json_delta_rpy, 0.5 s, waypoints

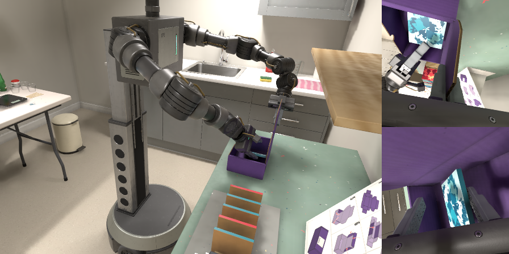R 609 -100 931, 53 53 -66, -3 -77 -64, 70. L 667 0 1029, -3 -71 -71, 100 -4 0, 3. Base. Camera 651 -1079 1491, -30 84 -45, 93 36 5

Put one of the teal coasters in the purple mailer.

{"right": {"position": {"x": 1.9, "y": -7.2, "z": -33.1}, "rotation": {"roll": -14.6, "pitch": 0.7, "yaw": 0.0}}, "left": {"position": {"x": -0.2, "y": -0.2, "z": 0.5}, "rotation": {"roll": -0.3, "pitch": 0.0, "yaw": 0.0}, "grip": 0.00}, "base": {"forward": -0.1, "left": 0.0, "turn_left": 0.0}}
